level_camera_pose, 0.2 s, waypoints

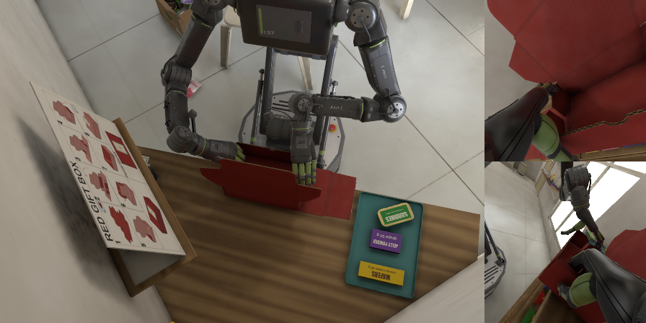R -165 1427 644, 21 98 -2, 98 -21 -6, 9, tips 16 39 122, 21 64 125, 3 61 124, -12 60 120, -27 61 109. L 46 1430 593, 0 95 -31, 0 31 95, 96, tips 15 37 105, 21 -129 108, 4 -129 109, -13 -130 105, -30 -123 86. Base. Camera 2315, -9 91 40, 100 9 0
R459857411521598498598479494009t500500500i500500500m500500500r500500500l500500500 L511858398500595469500531595096t500500500i500500500m500500500r500500500l500500500 B500500500

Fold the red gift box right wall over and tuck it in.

R459857411520598498598480494000t503518492i499485495m500493497r500499500 L511858398500596471500529596096i500499500m500504502l500499500 B500500501
